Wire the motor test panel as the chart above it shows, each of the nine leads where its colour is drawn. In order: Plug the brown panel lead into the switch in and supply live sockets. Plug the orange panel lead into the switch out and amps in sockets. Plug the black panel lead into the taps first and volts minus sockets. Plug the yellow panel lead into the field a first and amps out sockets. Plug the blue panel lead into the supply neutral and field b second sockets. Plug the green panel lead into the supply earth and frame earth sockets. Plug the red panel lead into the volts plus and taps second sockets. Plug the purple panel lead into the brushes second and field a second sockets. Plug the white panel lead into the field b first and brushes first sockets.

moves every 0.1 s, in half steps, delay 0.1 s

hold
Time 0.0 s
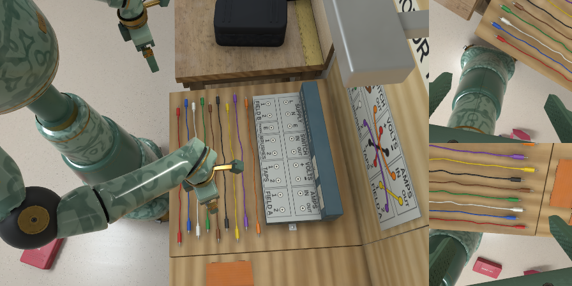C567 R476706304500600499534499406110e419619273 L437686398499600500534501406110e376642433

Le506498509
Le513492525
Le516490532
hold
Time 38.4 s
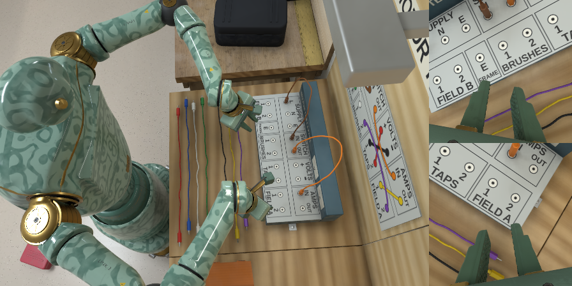C567 R512745300534594505574477437026e453680240 L507746370537593501439525425026e455678432

R464512497470482517500 L463514546528518522500
R464512497470482517500 L463512544526518521500
R464512497470482519500 L463512544526518521500
R466512497470482519500 L463512544526518521500
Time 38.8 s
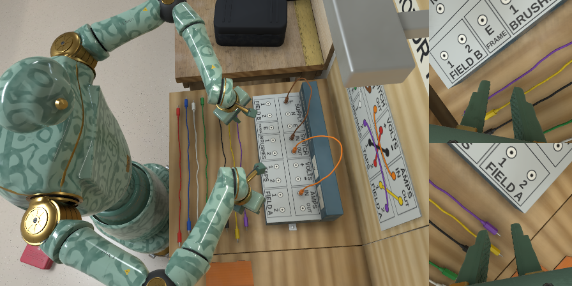C567 R504748300522597488585475453026e457676248 L499749379524596516425528440026e454676432

R466510497470484517500 L465512544526518521500
R464510497470484517500 L465512544528518522500
R464510497470482517496 L463510546528518522497
R466510497470482519500 L463508544526518521500
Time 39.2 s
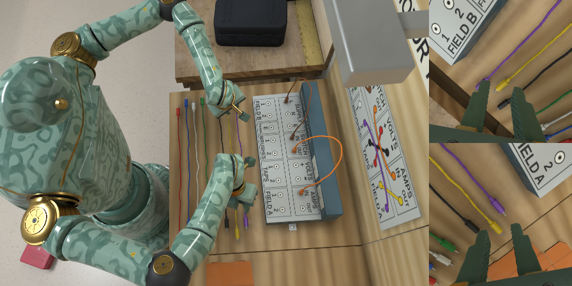C567 R497750299513594468593478470023e460674257 L491752389511594533413525457026e454675431

R466510497470482519500 L465510544526518521500
R468510498472484517500 L465510544526518521500
R470514496472484517500 L467512543526518521500
R476524497473484515500 L473518535526518521500
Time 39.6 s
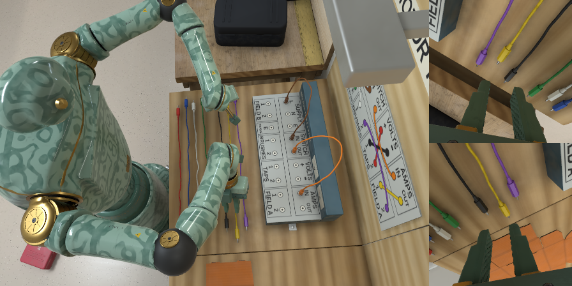C567 R490753298506586449598486487022e463674268 L484754399502587550405517475023e455674430

R484536497475484515500 L479530526525516519500
R491546496477486514500 L487542516523514519500
R497548495479488512500 L494548509521514516500
R498538498484490509500 L497544504518512514500
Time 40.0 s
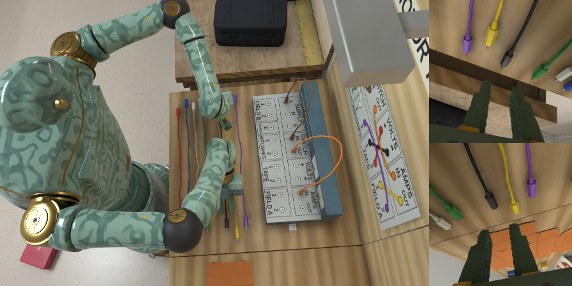C567 R487761298503575434600496500022e465681279 L480762404497576565401506489023e458680423

R498524498491494504500 L500534502512510511500
R498510500496496501500 L500518502
L498506500502502500500
L498500500
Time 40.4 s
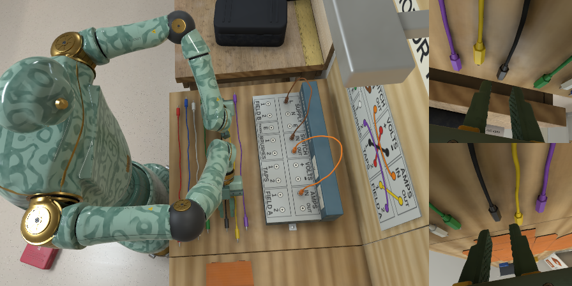C567 R487766297503571429600500505022e465684282 L480768405496571571400500495023e459685419

hold
hold
hold
R497510493 L498510508
R496522489500502500500 L497520516
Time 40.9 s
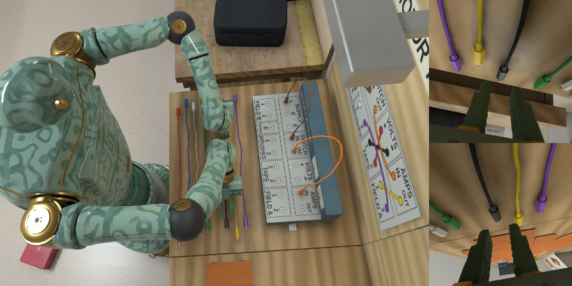C567 R487766297504571430600499505022e465685281 L480768405497571571400500495023e459686419

R495532485 L498528520
R495534483 L498532520
R497526485 L499526516
R500514490 L498516510
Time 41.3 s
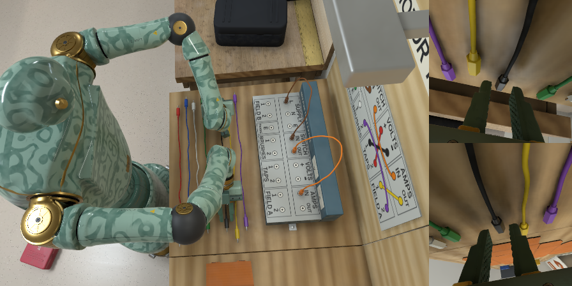C567 R486773294503571429600500504022e465690279 L480774409496570571400500495023e458690422

R499506496
L500500502
hold
R498500500500500500478 L500500500500500500477
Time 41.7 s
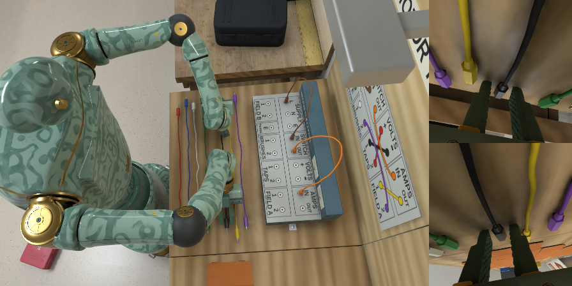C567 R486774293503571429600500504022e465691279 L480776410496571571400500495023e458691422

hold
hold
hold
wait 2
R499488504504504499500 L498488498496498497500
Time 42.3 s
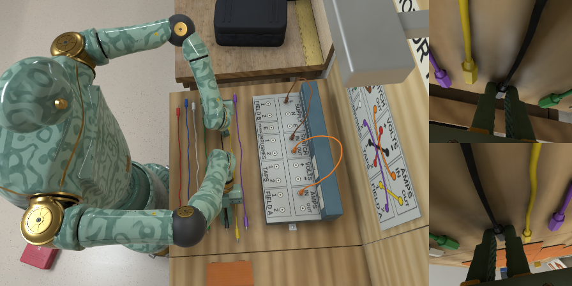C567 R486774293503571429600500504012e465691279 L480776410496570571400500495012e458691422

R500474508509508494500 L499476494491496494500
R501454515514512489500 L500458488487492491500
R502440519519516485500 L501446484484488489500
R508436522523518484500 L502440478480488488500
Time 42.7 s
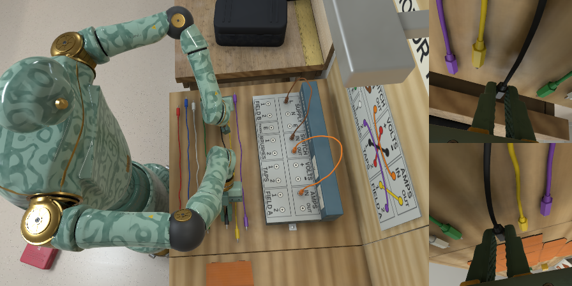C567 R486765296503578437600492495012e465682274 L480768408498577564401506489012e457684426

R514440521526518483500 L505438476478486486500
R523446519528520481500 L512442472476486485500
R530452516528520481500 L516446469474486485500
R533458517526520483500 L519448467474484485500
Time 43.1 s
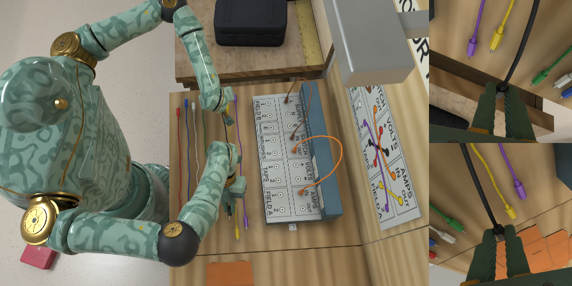C567 R491754300507588454596481478012e463673266 L483755401501587549404514477012e454674433

R533458517526520483500 L521450465475484483500
R535456517526520481500 L521450463475484483500
R533456517526520481500 L519450463475486483500
R535458517528520481500 L521448463475486483500
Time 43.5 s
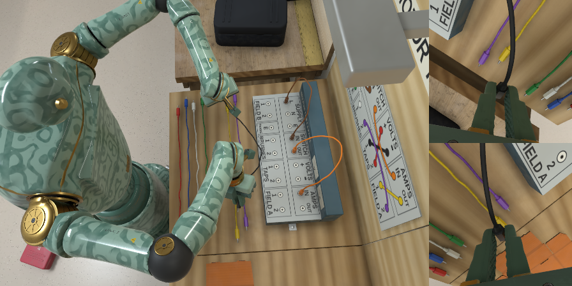C567 R499744304514595471588474459012e460670259 L487744393508594532409520463012e451669436

R535462517528520481500 L521448463474484485500
R537470517526520481500 L524452462474484485500
R541482520526520481500 L524460462475486483500
R543496522526520481500 L524474458475486483500
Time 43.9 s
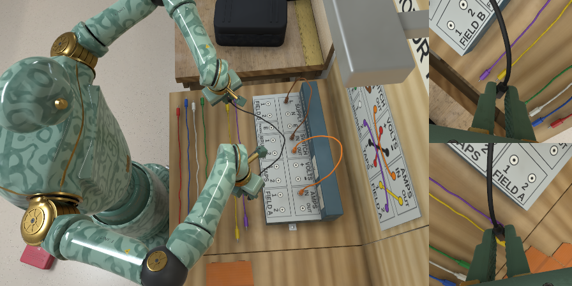C567 R507738308524596487576473441012e458669254 L493734385517597515417523448012e449666439

R542504524528518481500 L525488454475484483500
R544508523528518481500 L528498450475484483500
R544506523526520481500 L529504446473486483500
R544506523526520481500 L529506446473486483500
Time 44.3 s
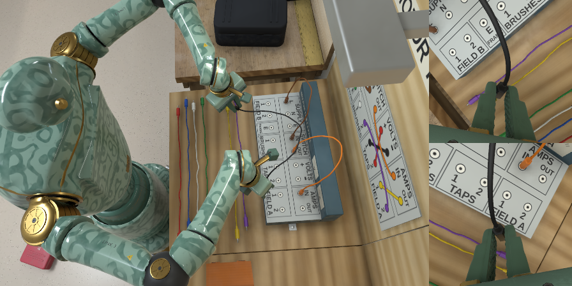C567 R517739313537593502562477425012e459675252 L499733374529596499427521435012e450669438

R544506525528520479500 L528506448473486483500
R544508523528520479500 L528506448475486483500
R545508521526518481500 L528506448475484483500
R545514521524518482500 L530506449475484483500
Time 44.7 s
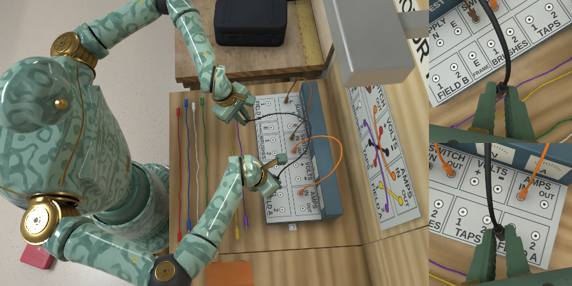C567 R528741318551585514548485413012e459681252 L506735363541590485438516423012e452674435

R545522519521516484500 L530506451473486483500
R546530517519514485500 L530514459473486483500
R548534517517512487500 L530522469475484483500
R546534515514510489500 L530526479477486483500
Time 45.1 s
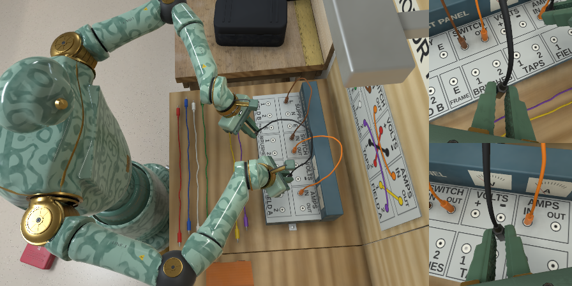C567 R538747322562576520536494407012e461689256 L513738354554580475449507414012e454682433

R540532512514510490500 L527530487478488486500
R527524509510508492500 L520524494484490489500
R515514507505504495500 L513514496489494492500
R506506503 L504506499
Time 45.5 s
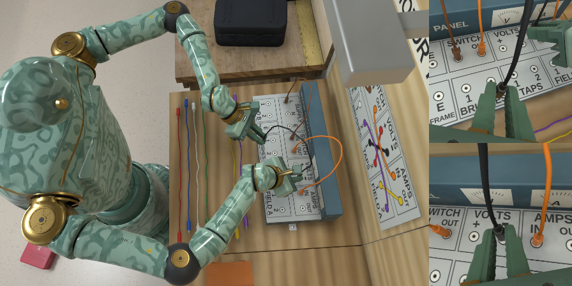C567 R545752324567571521531500405012e462695260 L518743352563571469456500410012e454690433

hold
hold
hold
R500500500
